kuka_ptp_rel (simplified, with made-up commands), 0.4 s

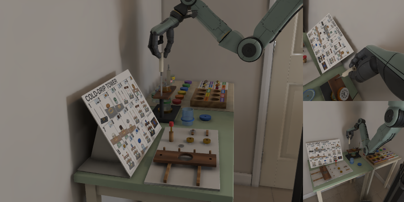R joints 48 27 105 25 -100 -32, 543 -365 320, 2 -3 -100, 100 -9 3, 10, tips 19 41 149, 31 71 150, 8 70 149, -13 51 70. Torso joints 781. Base. Camera 1053 879 529, -33 -89 -30, -94 35 -1

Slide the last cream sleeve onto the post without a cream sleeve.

PTP_REL {A1 -0.03, A2 -0.72, A3 -0.51, A4 -0.11, A5 1.14, A6 -0.51}
GRIP(0.0)
